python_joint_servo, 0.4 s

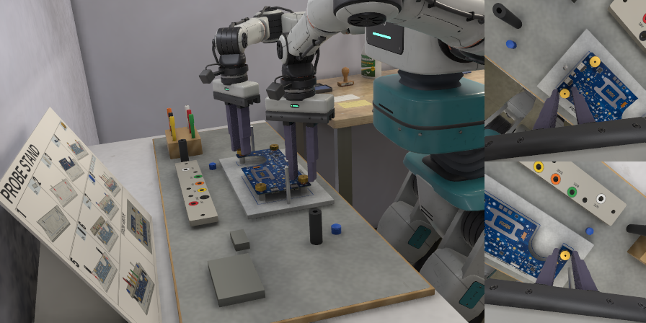R joints 88 32 -89 99 88 -91 -143, 458 -121 66, 0 0 -100, 50 -87 0, 29. L joints 112 28 -115 121 -80 68 142, 352 95 66, 0 0 -100, 83 -56 0, 29. Torso joints 309. Base. Camera 550 1031 461, -7 -93 -35, -99 11 -9
right.servo_j([1.528, 0.558, -1.545, 1.731, 1.533, -1.583, -2.493])
right.gripper.move(0.029)
left.servo_j([1.961, 0.496, -2.014, 2.111, -1.392, 1.192, 2.485])
left.gripper.move(0.029)
torso.move(0.309)
base.move(0.000, 0.000, 0.000)

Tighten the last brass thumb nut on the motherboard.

right.servo_j([1.533, 0.564, -1.554, 1.730, 1.543, -1.572, -2.915])
right.gripper.move(0.000)
left.servo_j([1.978, 0.488, -2.033, 2.112, -1.381, 1.175, 2.899])
left.gripper.move(0.004)
